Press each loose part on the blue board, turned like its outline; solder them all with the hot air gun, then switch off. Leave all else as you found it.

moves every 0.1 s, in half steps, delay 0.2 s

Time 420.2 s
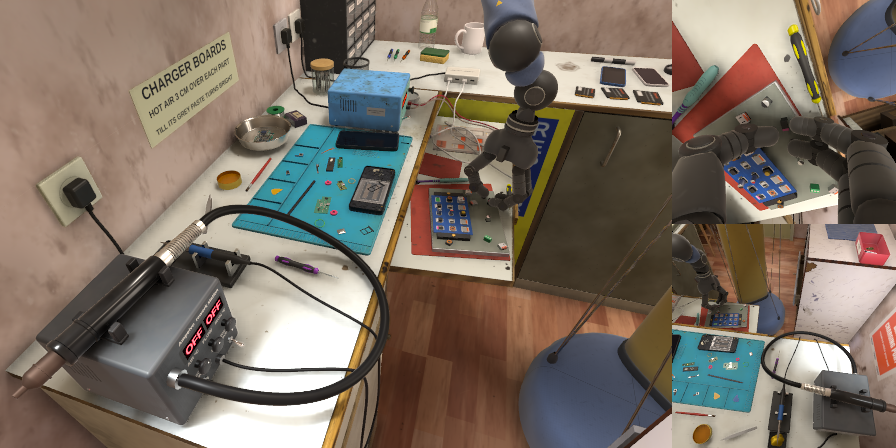C542 R587651429487599496572507431010t500483658i515516660m485515660e585510528

hold
hold
hold
Rt500504500i500496500m500496500
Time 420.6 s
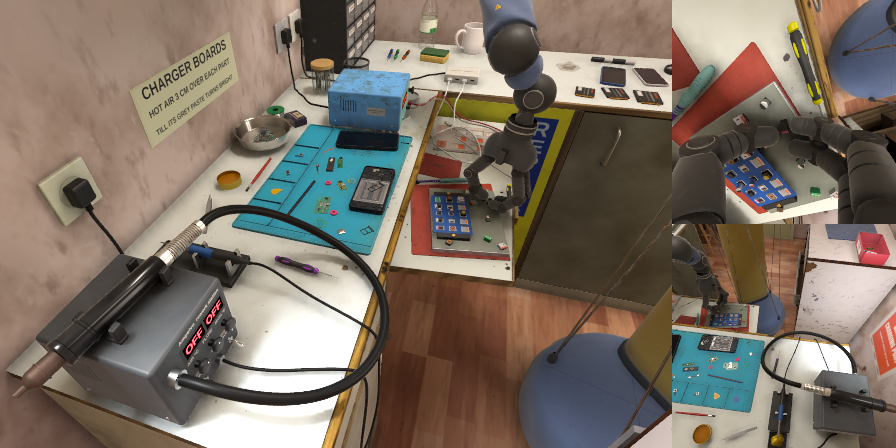C542 R587653429487599496572507431010t500483658i515516660m485515660e584510528

Rt500505500i500495500m500495500
Rt500505500i500495500m500495500
Rt500504500i500495500m500495500
Rt500499500i500499500m500499500
Rt500501498i500498498m500500499
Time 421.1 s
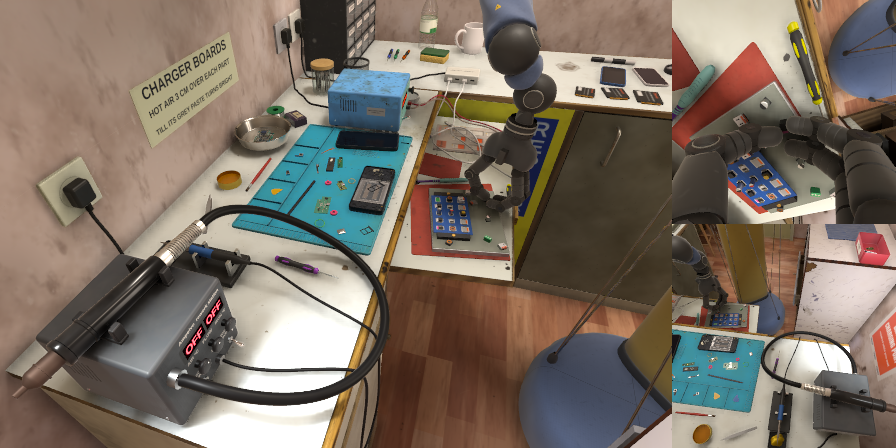C542 R587653429487599496572507431002t500487659i515512660m485510660e584509528

Rt500502498i500497498m500500499
Ri500498498m500499499
Rt500503499i500497499
R502496498
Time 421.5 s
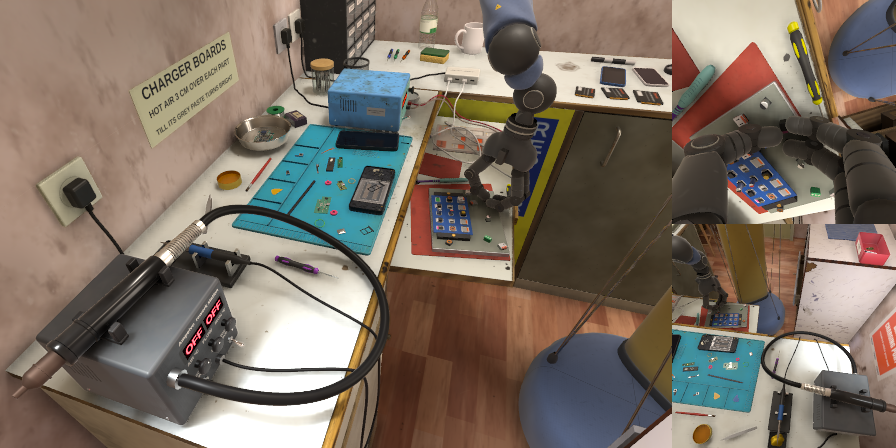C542 R587653429487599496572507431001t500487658i515511660m485509659e584509528

R502486500m500499500
R502474498i500496498
R499466496502504500500
R492466491502512500500
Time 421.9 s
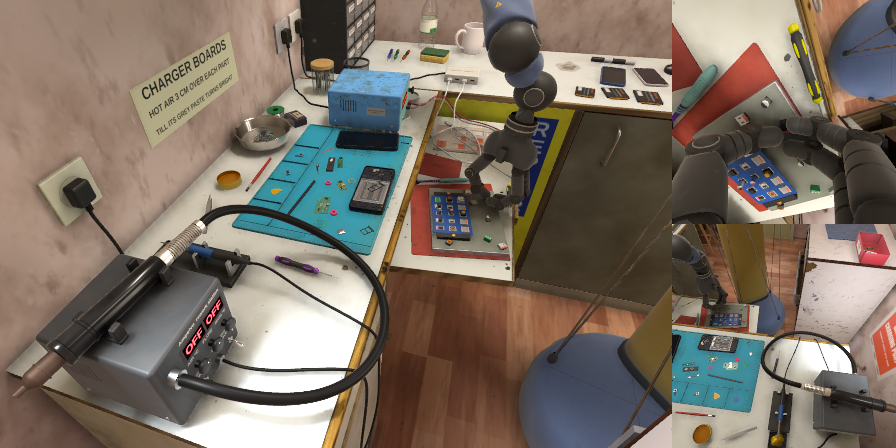C542 R587651429487599496572507431000t500487658i515512661m485508659e585509528

R474476480500530500500
R457486470500546500500
R443490462502558500500
R437492457502568500500
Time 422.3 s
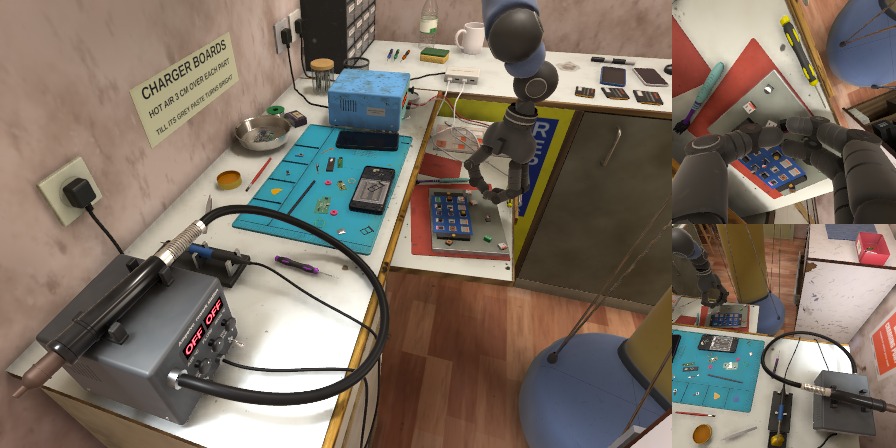C542 R583645427486599498560507420000t500487658i515512661m485508659e582507526

R434494456500572502500
R436496457502570502500
R436500458502570500500
R436502457500568500500
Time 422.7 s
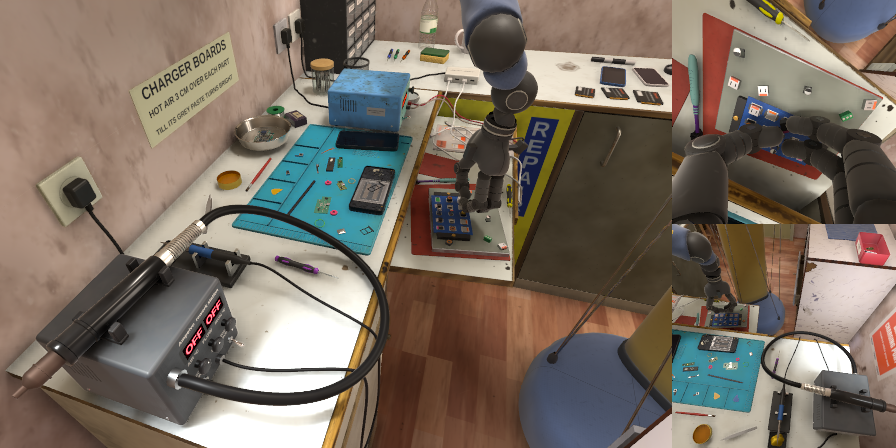C542 R569644418487599505514507401000t500487658i515512661m485508659e569510512

R446504464500560502500e466504451
R457506470500550502500
R475512482500530500500
R493518493500512500500
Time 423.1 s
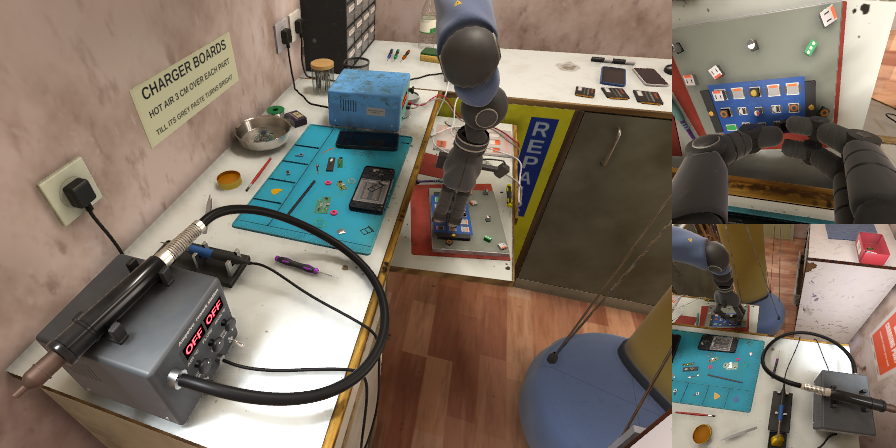C542 R556646410492599511466507406000t500487658i515512661m485508659e559512499

R502512498
R502502498
R502498498
hold
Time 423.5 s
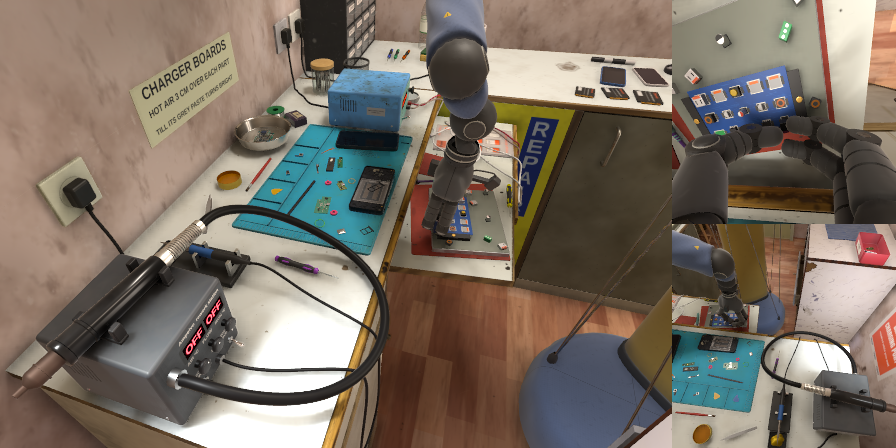C542 R553649408493599511457507410000t500487658i515512661m485508659e557514495

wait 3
R502500500t500504498i500494497m500498499
R502504500500502500500
R504506499
R504504499i500493496
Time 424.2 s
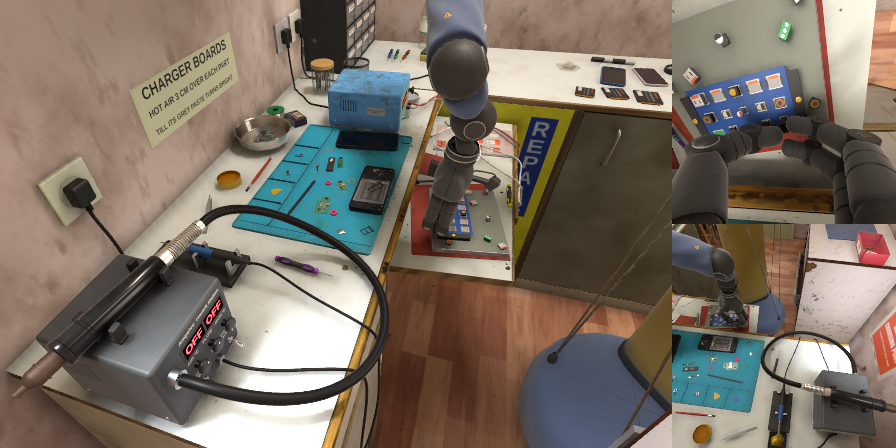C542 R553649408493599511457507410000t500487658i515512661m485508659e557514495

R502502500m500499500
R502502500
hold
hold
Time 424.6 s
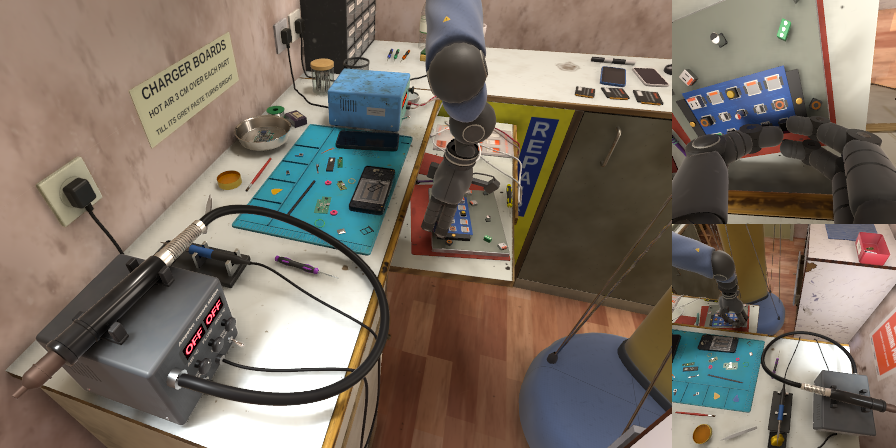C542 R553651408493599511457507410000t500488659i515512661m485506658e557515495

hold
Rt500502499i500496499
R502498500t500500501i500499500
R502496500t500498500i500502500m500502500
R504492499t500497500i500503500m500503500
R504482499t500495500i500505500m500505500
R510474496500498502500t500495500i500505500m500509501
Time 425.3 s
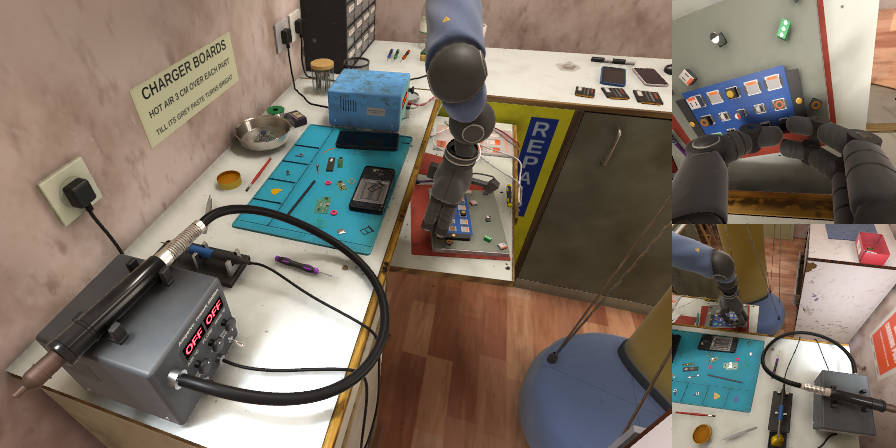C542 R553651408493599511457507410000t500487659i515512660m485506658e557515495

R530474485499486506500i500503500
R554480473496474513500m500506502
R575488464492464515500m500503501e508512509
R587494460489456518500
